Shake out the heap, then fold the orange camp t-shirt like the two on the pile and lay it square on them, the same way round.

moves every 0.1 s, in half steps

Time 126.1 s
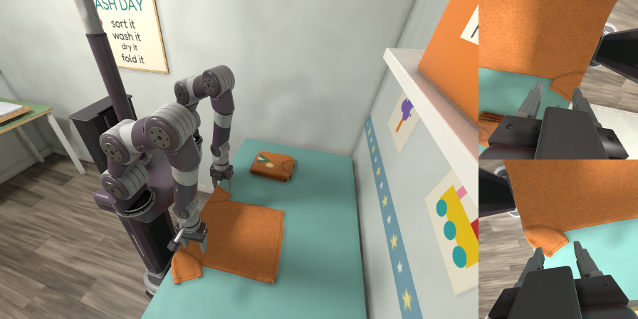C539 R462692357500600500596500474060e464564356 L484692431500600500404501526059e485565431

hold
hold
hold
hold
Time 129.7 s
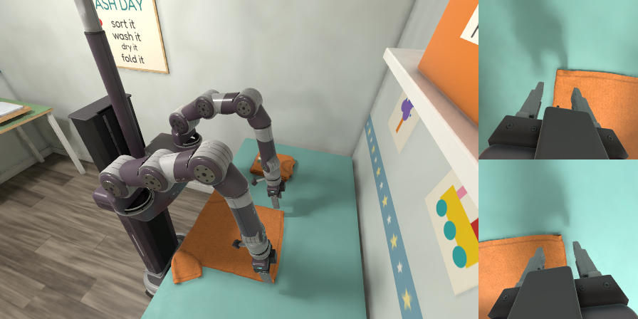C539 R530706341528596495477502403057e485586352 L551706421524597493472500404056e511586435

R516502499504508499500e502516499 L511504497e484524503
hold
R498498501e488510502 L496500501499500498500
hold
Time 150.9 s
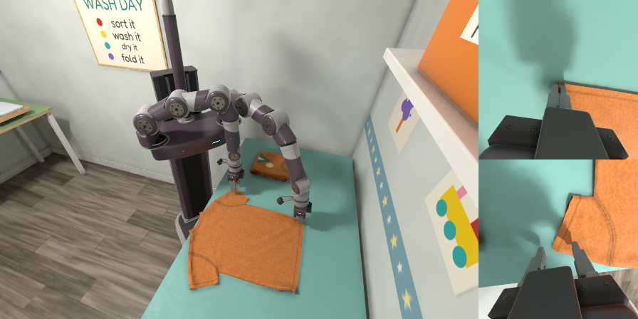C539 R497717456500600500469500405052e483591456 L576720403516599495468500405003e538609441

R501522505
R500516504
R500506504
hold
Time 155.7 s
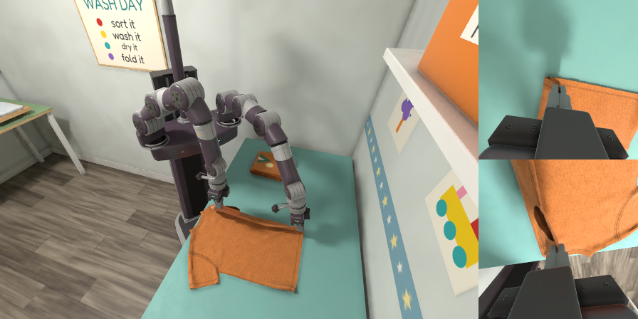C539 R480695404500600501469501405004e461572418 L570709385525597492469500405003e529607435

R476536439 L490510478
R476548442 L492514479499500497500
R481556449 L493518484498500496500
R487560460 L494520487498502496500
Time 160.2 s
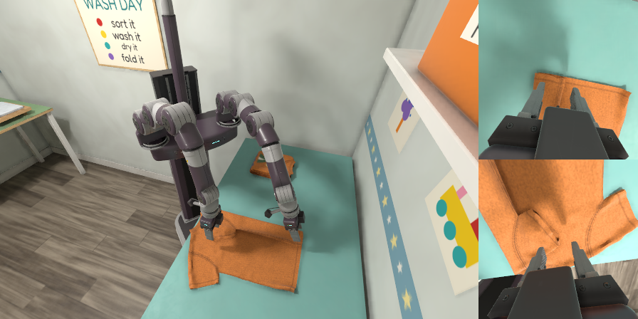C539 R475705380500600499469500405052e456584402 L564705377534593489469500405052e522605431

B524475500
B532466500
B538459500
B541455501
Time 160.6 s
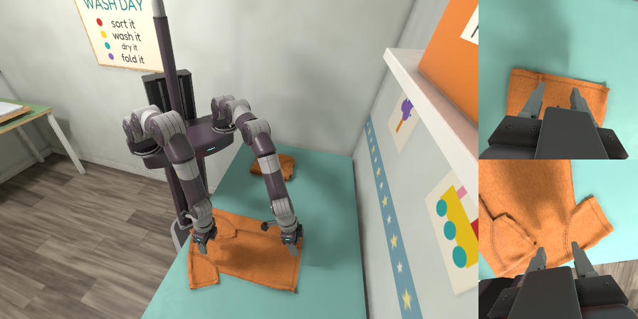C539 R471706366500600500469500405052e450584384 L560705363534593489469500405052e516606414

B542454501
B540457500
B535463500
B527471500
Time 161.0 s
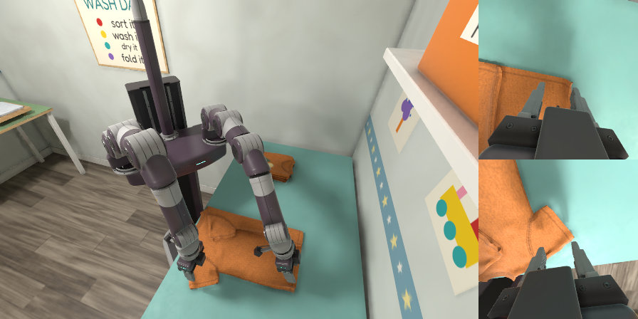C539 R463706341500600500470500405052e443584362 L552705339534593489469500405052e509605391

B517481500
B508491500
hold
hold
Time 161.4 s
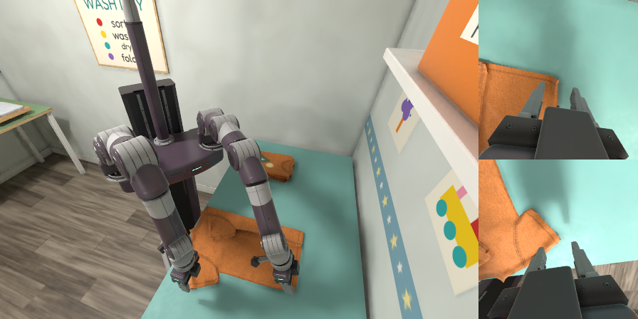C539 R460705333500600500470500405052e441584355 L549705330534593489469500405052e507605385

hold
hold
hold
hold
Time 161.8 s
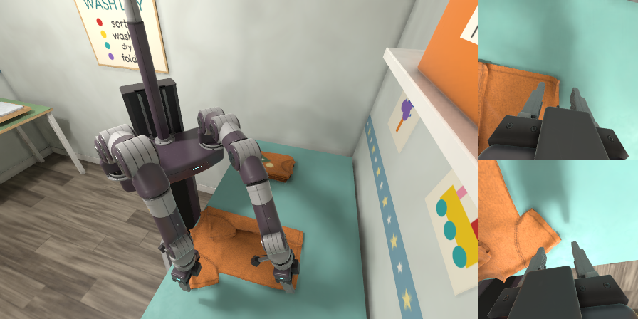C539 R460706333500600500470500405052e441584355 L549705330534593489469500405052e507605385

hold
hold
hold
hold
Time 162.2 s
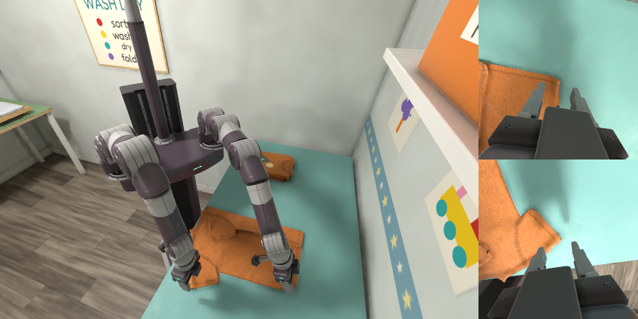C539 R460705333500600500470500405052e441584355 L549705330534593489469500405052e507605385

R497506501 L498504499
R496514502 L498510499
R495524501 L499520497
R495530501 L500524496499500502500
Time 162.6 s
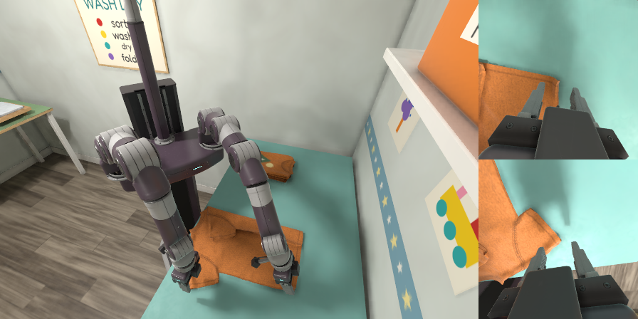C539 R460708333500600500470500405052e441586354 L549707330534593489469500405052e507608384

R495536501 L502532497501500503500
R496538502500502500500 L503534499
R497536501 L503534499501500503500
R499534502 L502532501
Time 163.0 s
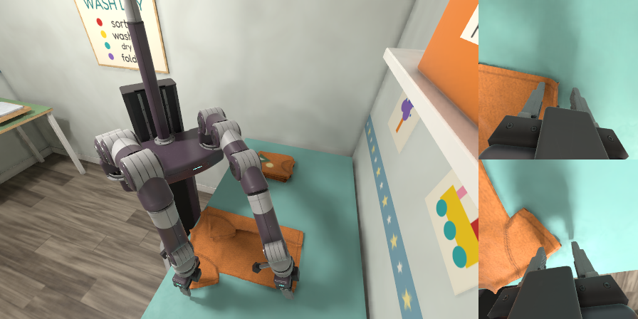C539 R459716333500600500469500405052e442593352 L550714329532594490469500405052e508616384

R499526502 L502526501
R499518502 L501520503
R499508502 L499510502
R499502502
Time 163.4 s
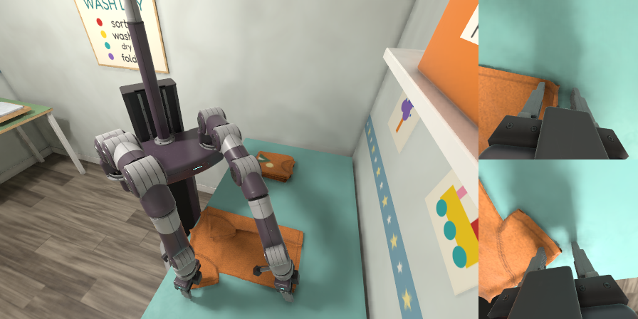C539 R459721333500600500469500405052e443597352 L550719329531594490469500405052e508622384

hold
hold
R499500502 L499498502
L501500503
R499502502 L502502501
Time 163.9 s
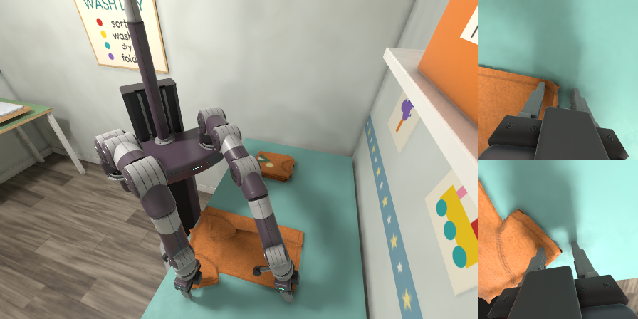C539 R459721333500600500469500405052e443598352 L550719329532594490469500405052e508622384

R497504501 L502504501
L499504502
R500502500 L499506502
R501504503500500500490 L501506503499500502490
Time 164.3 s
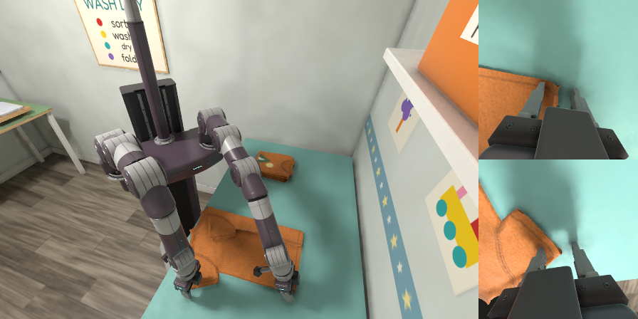C539 R459722333500600500469500405052e443599352 L551720329532594490469500405052e508624384

R501502505 L500506507
R500502507500500500490 L502504508500500500488
R502502508 L503506511
R502502508499500502490 L501506510500500500490
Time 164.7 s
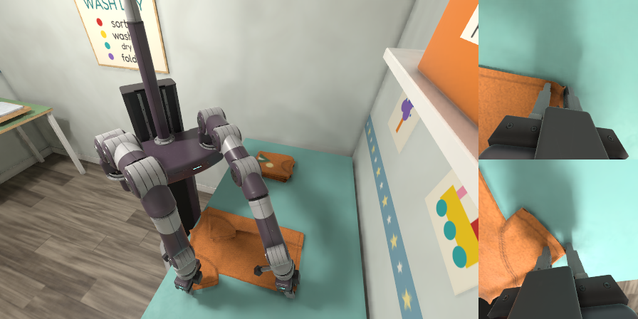C539 R460722334500600500469500405031e444598352 L551720329532594490469500405030e509623385

R501502510 L502504513
R501502510500500500490 L500506512499500502490
R501502510 L502506513
R501504510500500500494 L500506512500500500495
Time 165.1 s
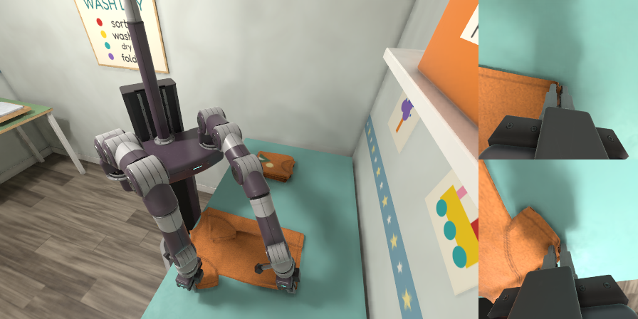C539 R460722336500600500469500405011e444598353 L552720331531595490469500405010e510621385

R501502510500500500494 L502506513500500500495
L500506512
R499504506
hold
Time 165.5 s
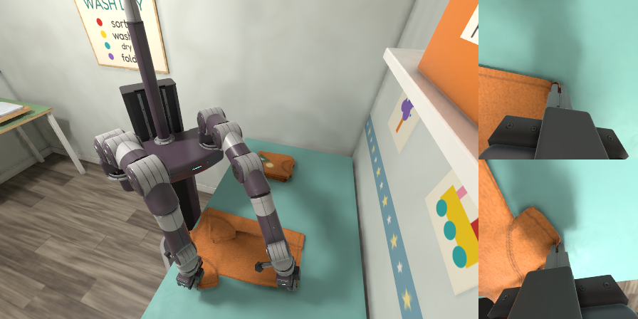C539 R461722337500600500469500405003e445598353 L552720332531594489469499405004e510620385

hold
R498502503
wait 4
R499488506 L499500506
R499474509 L499494506502500501500
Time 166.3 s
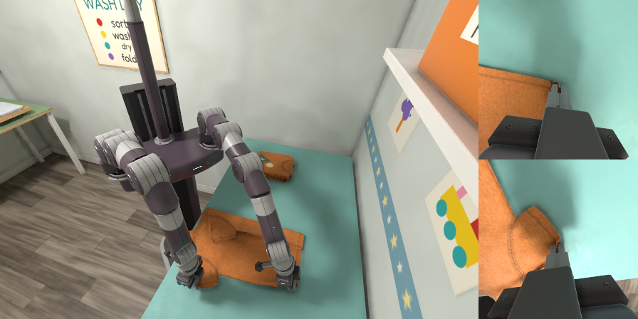C539 R460721337500600500469500405003e445597354 L552720333531595490469500405004e510619385

R503456511 L500486507
R502444515499498502500 L499478509502500501500
R506438522 L500474512502500501500
R507440527 L502476513502500504500
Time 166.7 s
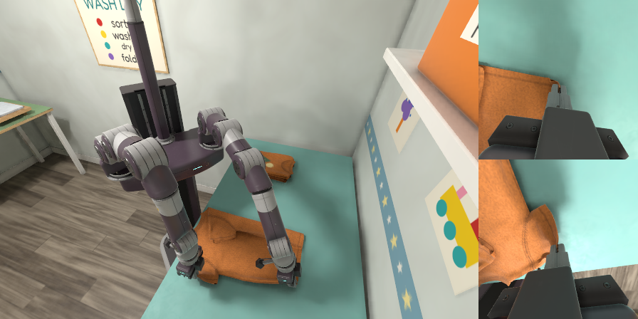C539 R462709341500600499470499405003e444587357 L552716334530595491469501405004e511615385

R511442537 L503476514
R513444545 L504478516
R515450553 L502480520
R517456557 L503482523502500501500
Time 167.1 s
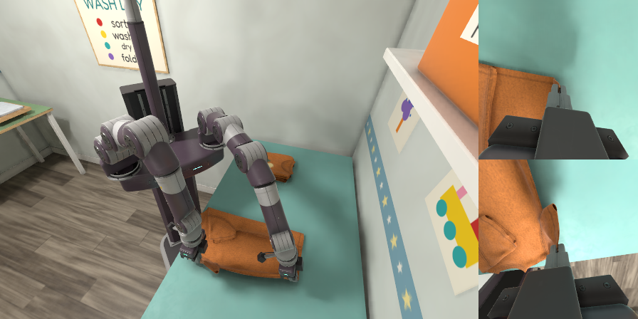C539 R464699349500600499470499405003e445576366 L553712337529595491469501405004e512609387

R518464560 L505484524
R517470561 L507488523501500503500
R519476565 L507488523
R520480568 L506490525
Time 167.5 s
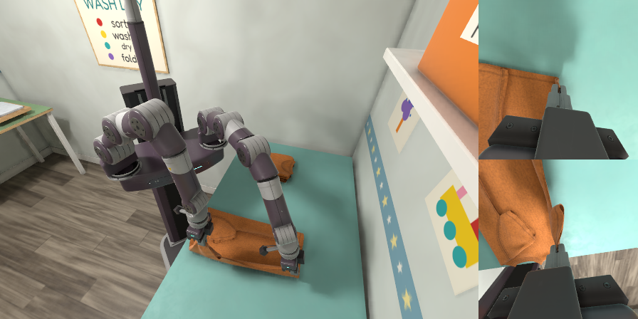C539 R469692363500600499470499405003e447570375 L555709342528596491469500405004e514605388

R519486570 L506492525502500501500
R519492570 L505496526
R520500568 L505498526501500503500
R521506571 L506500525
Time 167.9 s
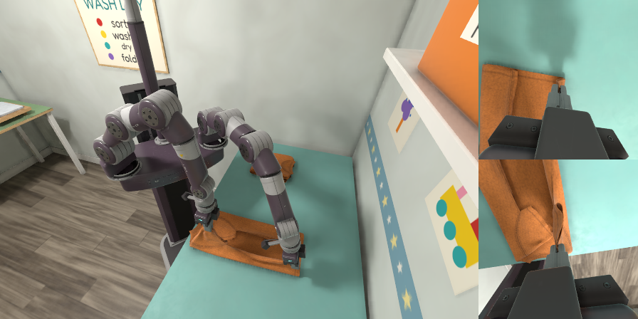C539 R473691377499600499469499405003e450568385 L557709347526596492469501405004e516602390

R521512571 L506502525
R520514568 L506504525
R518520564 L505506524502500501500
R516528563 L505506524
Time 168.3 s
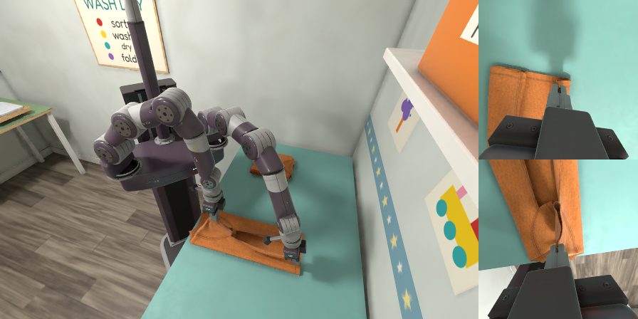C539 R478695391499600499469499405003e455570395 L558711352525596493469501405004e518601392

R517538561 L503510523501500503500
R516546556 L504514521
R515552546 L503518518
R511554537 L502518513502500501500
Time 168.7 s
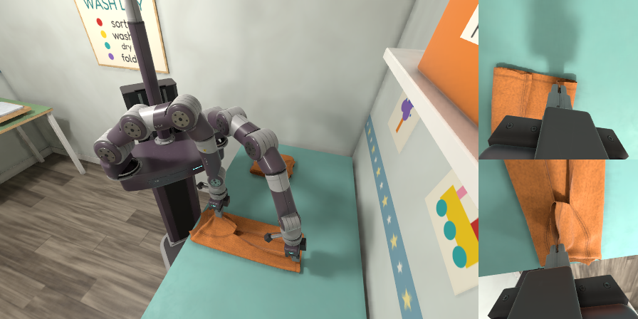C539 R481705401499600499470499405003e461579403 L560714356524597493469501405004e520602394

R505558526 L499518509
R502558520 L500518507
R502548513 L500514504499500502500
R500536507 L498512503
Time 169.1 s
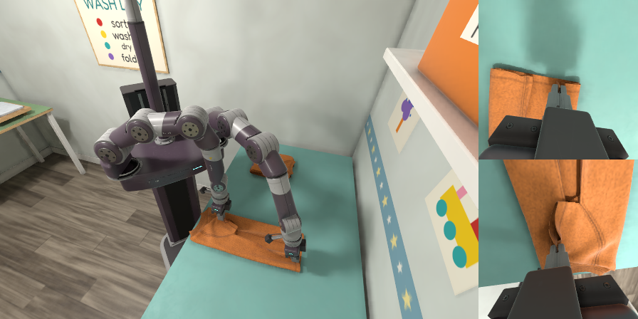C539 R482716405499600500470499405003e466589406 L560718357523597493469501405004e521606394

R500520504
hold
hold
hold
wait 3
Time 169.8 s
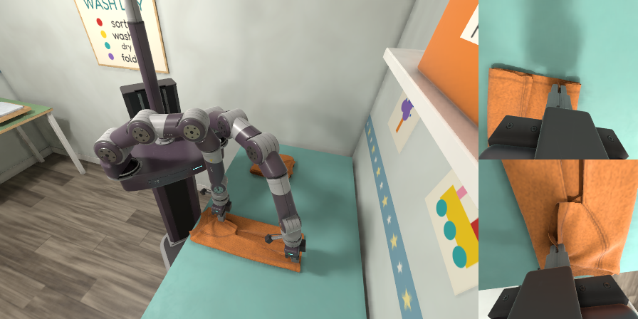C539 R482717405499600500470500405003e466592406 L560719357523597493469501405004e521606394

hold
L496498500
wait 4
R498498499 L498496499
R497496498501502498500 L498496496498498499500
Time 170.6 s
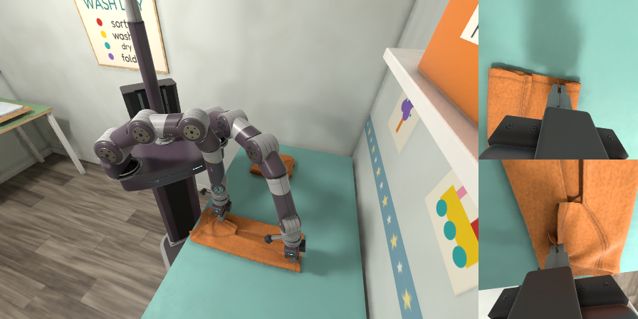C539 R482717405499600500470500405003e466592406 L560719357523597493469501405004e521606394

R498496496 L496496495
R497496498501500498525 L496496495500500500524
hold
hold
